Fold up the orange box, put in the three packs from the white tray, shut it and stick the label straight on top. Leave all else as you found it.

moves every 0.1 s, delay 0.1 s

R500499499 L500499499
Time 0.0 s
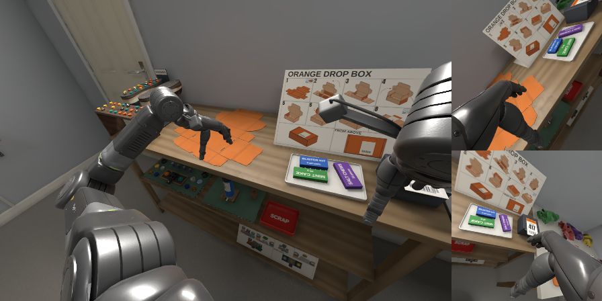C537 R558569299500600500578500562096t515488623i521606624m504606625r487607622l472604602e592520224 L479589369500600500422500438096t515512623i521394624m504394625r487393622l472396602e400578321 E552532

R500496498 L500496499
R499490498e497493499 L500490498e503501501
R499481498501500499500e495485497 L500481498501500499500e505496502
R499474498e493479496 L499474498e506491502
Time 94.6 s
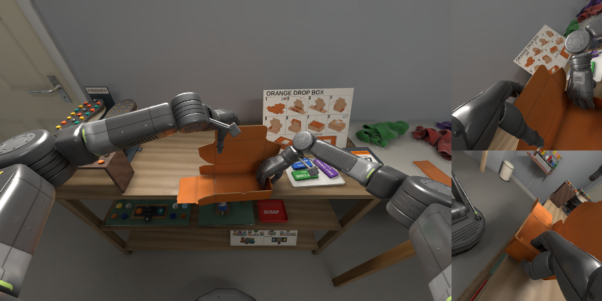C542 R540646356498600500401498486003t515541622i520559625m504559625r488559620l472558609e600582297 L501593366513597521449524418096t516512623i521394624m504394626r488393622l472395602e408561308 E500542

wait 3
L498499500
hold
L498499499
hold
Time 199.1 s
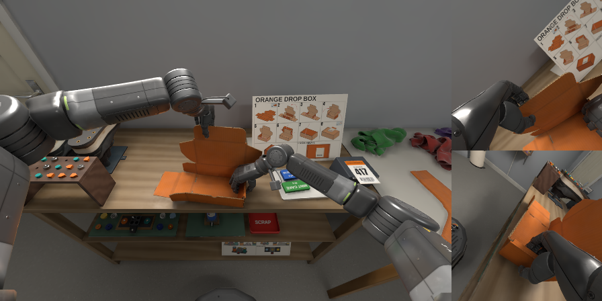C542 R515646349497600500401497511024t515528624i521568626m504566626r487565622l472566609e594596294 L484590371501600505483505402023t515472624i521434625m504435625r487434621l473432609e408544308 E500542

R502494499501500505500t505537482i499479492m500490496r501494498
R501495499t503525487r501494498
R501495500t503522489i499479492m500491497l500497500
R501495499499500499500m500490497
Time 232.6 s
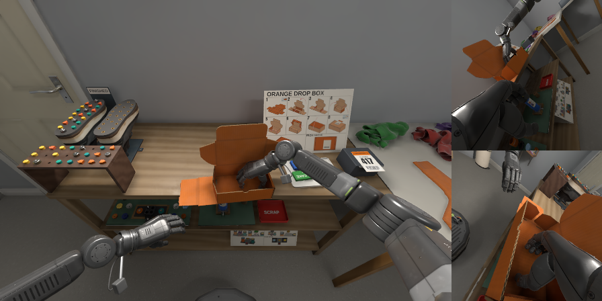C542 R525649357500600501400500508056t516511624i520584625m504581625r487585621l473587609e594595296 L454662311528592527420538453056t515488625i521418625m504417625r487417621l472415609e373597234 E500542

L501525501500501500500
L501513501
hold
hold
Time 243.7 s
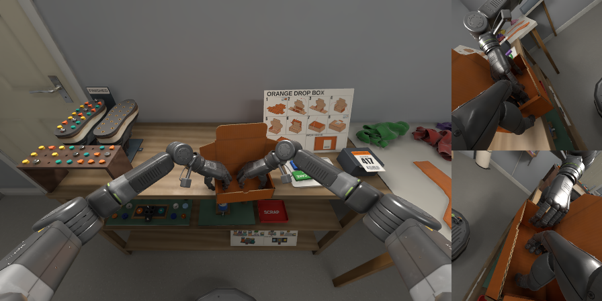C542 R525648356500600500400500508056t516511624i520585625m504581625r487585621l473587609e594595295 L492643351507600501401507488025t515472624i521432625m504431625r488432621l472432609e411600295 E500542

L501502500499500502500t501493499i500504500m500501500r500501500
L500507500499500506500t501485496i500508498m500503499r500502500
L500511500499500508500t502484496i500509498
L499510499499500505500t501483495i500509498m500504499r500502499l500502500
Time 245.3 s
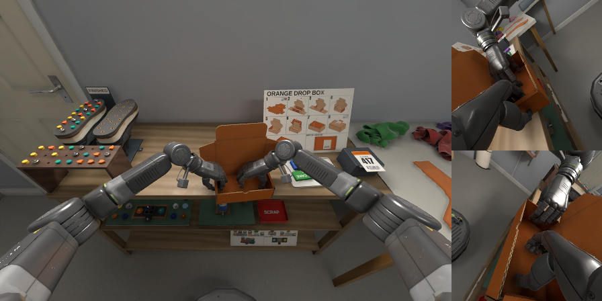C542 R524648356500600500400500508056t516512624i521585625m505582625r487585621l473587609e593595295 L488644350504600501401504487005t515459621i520440624m504439624r488438621l473438609e409599294 E500542

R502500497 L500503500500500502500t503477489i499517493m500508497r500503499l500503500
R502495497 L500504499t503476489i499518493m500508497r500503499
R501492500t499498500m500502500 L500503502500501501500t503475488i499518493m500508497
R501492508500503499500m500501500 L500503510499503501500t503473487i499518492m500508497l501502499
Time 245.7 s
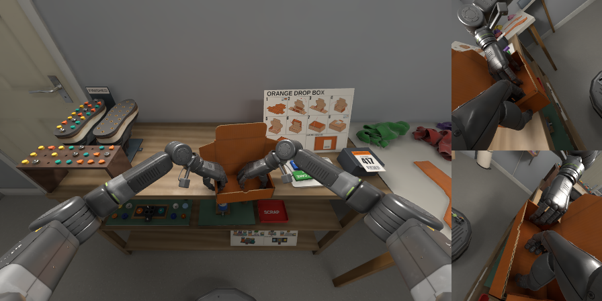C542 R525648355501600500400501508058t515511624i521584625m504584625r487585621l473587609e594595295 L489644350502600501401502487004t516460622i522441624m504441624r488440620l472440609e409599295 E500542

R501496514500505500500 L500504519499505500500t503472486i498519492
R501498517500506500500 L499504524500506500500
R501499518500506500500 L499504525500506500500t503471485i499520491m501509497r500502500
R500499518500506500500e492494508 L499504525500506501500
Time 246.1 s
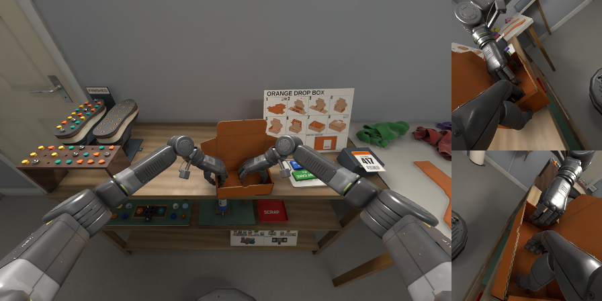C542 R525646361501600499401501514060t515509624i521584625m504585625r487585621l473587609e592593297 L489644358502600500400502494004t516459622i521441625m504441624r488440620l473441609e414597299 E500542

R501500515500505500500 L500504521500505501500
R503503510501503500500 L500506512t503471484i497521491m500509496r500504499l499500500
R504507504501502500500 L499507504
R503510501 L498508499
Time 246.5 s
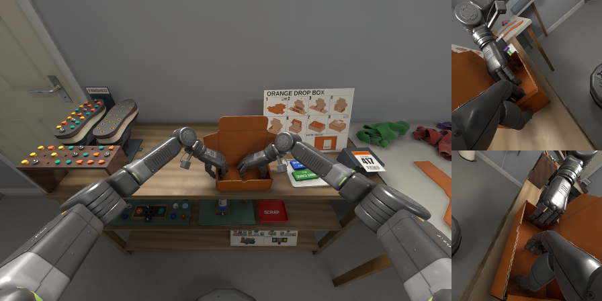C542 R526647366501600499402501520060t515509624i521584625m504585625r487585621l473587609e589592299 L489644365502600500400502499003t516459622i520441625m505441624r488441621l473441609e422594303 E500542

R501509500
R501510500
R501512500i500501500
R502512499499500498500t500500501
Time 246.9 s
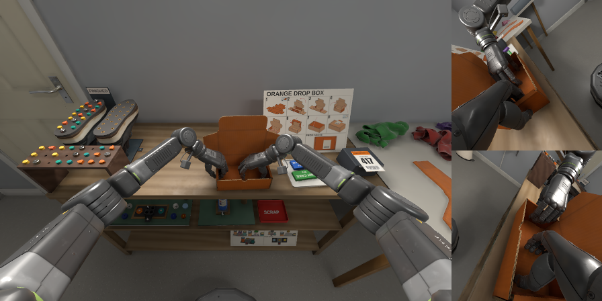C542 R526649368499600500402499520059t515509624i521583625m505583625r487585621l473587609e589593300 L489644366502600501400502499003t515459622i519441625m504441624r487441621l472441609e423594305 E500542

R502512499
Rt500501501i499503501m499502501 Lt503472486i501522490r501504499l501501500
hold
L500500501500500500500
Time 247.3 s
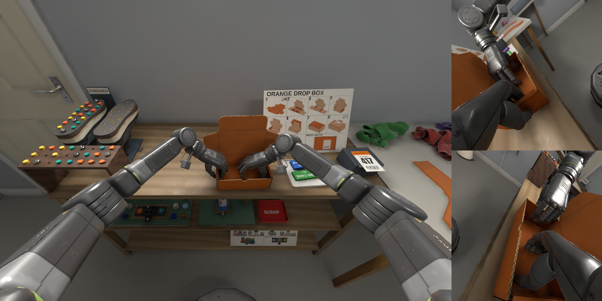C542 R526648368500600500402500520059t515509625i521583625m504583625r487585621l473587609e588593300 L489644366502600501400502499003t515459622i518441625m504441624r488441621l472441609e423594305 E500542

R502512499i499504500m499502501
hold
hold
Ri499503500
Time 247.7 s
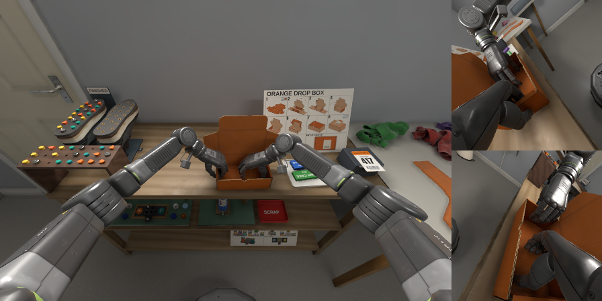C542 R526648368500600500402500520060t515509625i521585625m504584625r487585621l473587609e589593300 L489644366502600501400502500003t514459622i517441624m504441624r488441621l473441609e423594304 E500542

Rm500503501 L500500500
hold
Rt499501499
Lr500505498l500501500
Ri500501500 Lt503474487m500508496r500504498
Lt501488495i502509497m500504498r500502499
Lt501500500i500499500m501500500r501499500l500499500
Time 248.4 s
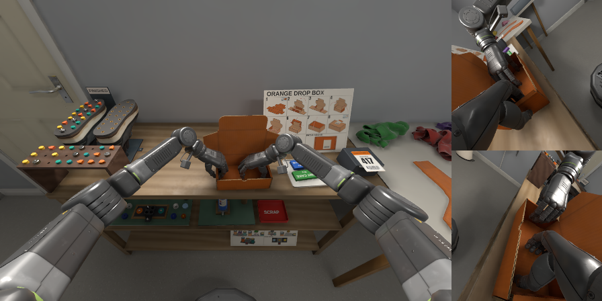C542 R526648368499600500402499520061t515509624i521585625m504584625r487585621l473587609e589593299 L489644366502600500400502500004t514460622i517441624m504441624r487441621l472441609e423594304 E500542

Lt500501500m501499500r501499500l500498500
Rt499502501i500500501m499503502 Lt500501500i499498500m500498500r500498500l500497500
Lt500501500i499498500m500498500r500497500l500497500
Rt498502501 Lt500503500i499497500m500496500r500496500l500496500
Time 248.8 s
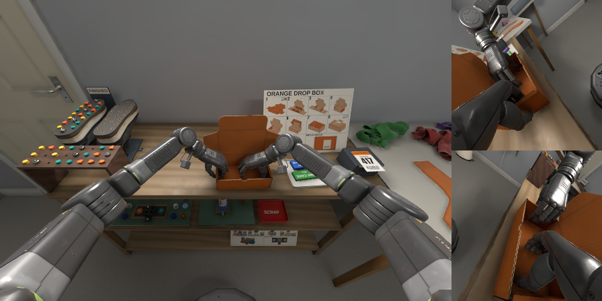C542 R526648368499600500402499520060t515509624i521585626m504584625r487585621l473587609e589593299 L489644366502600501400502500009t514462623i517438625m504439624r488439621l472439609e423594304 E500542

Rm499504501 L500500501t500511501i501494500m500494500r500494500l500492500
Lt501511501i502496500m500496500
Ri500500499 Lt501507501m500498501r500497500
Li503499501m500499501
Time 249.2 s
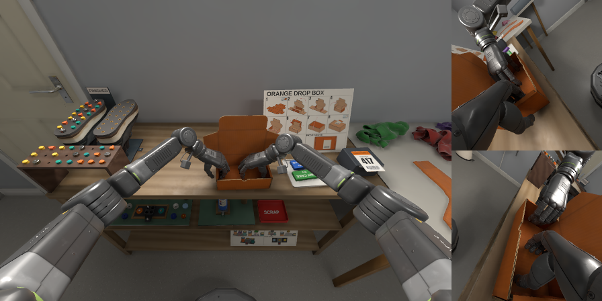C542 R526648368500600500402500520060t515509625i521585626m504584625r487585621l473587609e589593300 L489644366502600501400502499024t515472624i518433625m504433624r488433621l472431609e423594304 E500542

hold
Ri500499500 Lt500501500
hold
Rt498502499m499505501
Rm499505502
Ri500498500 L500498500
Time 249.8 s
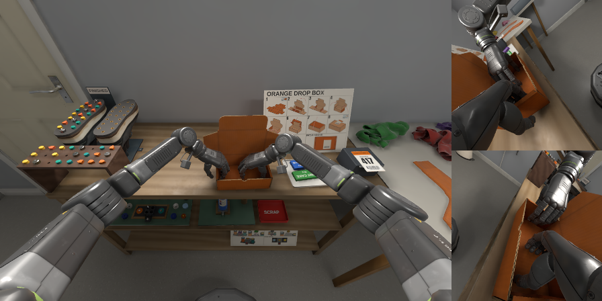C542 R526648368500600500402500520060t515509625i521585625m504584625r487585621l473587609e589593300 L489644366502600501400502499026t515474624i521433626m504433625r488433621l472431609e423594304 E500542

Rt498503500 L499493499
L498484499499500501500
L498471500
Rm500506502 L500464504
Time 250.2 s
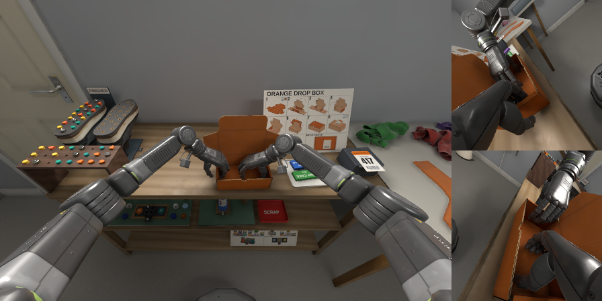C542 R526648368500600500402500520061t515509624i521585625m504584625r487585621l473587609e589593299 L489641365502600500400502499026t515474624i521433626m504433625r488433621l472431609e422593304 E500542

L501473513
Ri501497501 L502486519
L501496514
Rt498504500
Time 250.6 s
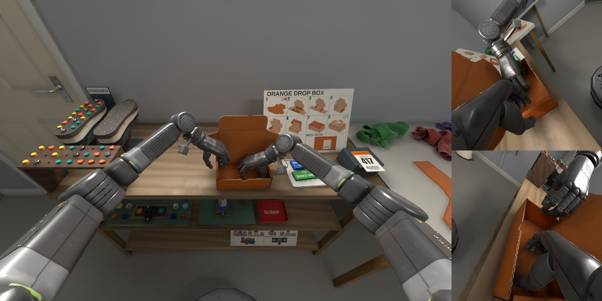C542 R526648368500600501402500521060t515509624i521585625m504584625r487585621l473587609e589593300 L489631369501600500400501499026t515474624i521433626m504433625r488433621l472431609e424588308 E500542

Rm499506502 L499500501
hold
Rt498503501 Li500503500m500501500l500501500
L500497501501500499500t500496501i500507500m500505500r500504500l500505500
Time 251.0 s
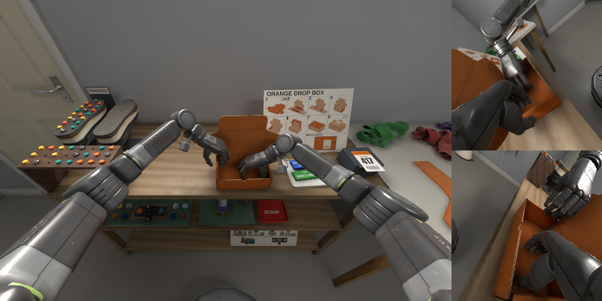C542 R526648368499600501402499521060t515510624i521585626m505584625r487585621l473587609e589593299 L489631371501600500400501499026t515474624i521433626m504433625r488433621l472431609e425587309 E500542

Ri500497500m498507502 L501493502
L501493502501500499500t500496500i500507499m500505500r500504500l500505500
Rt498502500 Lt500494500i500507500m500505500r500504500l500505500
L500500500t500494500i500506500m500505500r500504500l500505500
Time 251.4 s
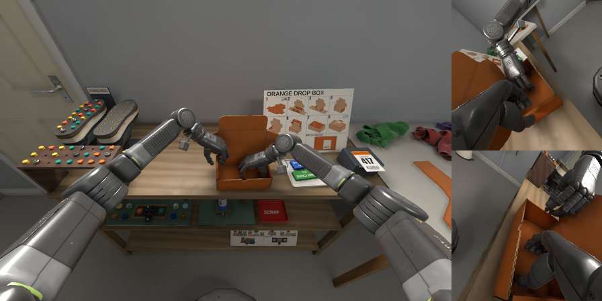C542 R526648368500600500402500521059t515510625i521584626m504584625r487585621l473587609e589593300 L490629371502600501400502500017t515470625i521440626m504438625r488437621l472436609e425586309 E500542

Ri500497499 L499502500t500495500i500506500m500505500r500504500l501505500
Rt499502499 L499504501t500494500i500506500m500505500r500504500l501505500
L500505501t500494500m500505500r500504500l500505500
Rt499501499i500502500m499507501 L500507501t500494500m500505500r500504500l500505500
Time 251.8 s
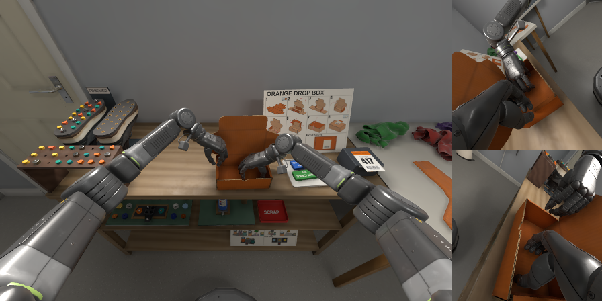C542 R526648368500600501402500520057t514510625i521581625m504584625r487585621l473587609e589593300 L489629371502600501400503500003t515464625i521447626m504444626r488442621l473442609e425587309 E500542

Ri500503501 L500510500t500496499i500502499m500502499r500506500
L500511500t501485494i499508497m500504498
Rm499507502 L499512500t503474488i498516493m500506497r500507500l500504500
Rt500500501i500502500 L498512500t504470485i498518492m500507497l500504500
